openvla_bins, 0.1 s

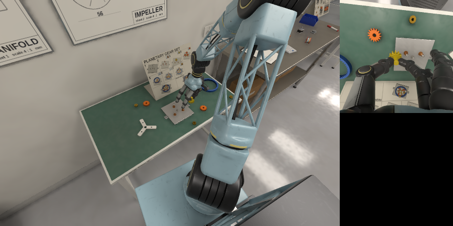R 144 -104 1014, -5 64 77, -81 43 -41, 7, tips 0 -17 175, 30 96 176, 0 13 178, -30 96 176. Camera 868, 0 -61 -79

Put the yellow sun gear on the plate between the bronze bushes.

113 132 127 127 129 130 0 128 128 128 128 128 128 128 128 128 128 128 128
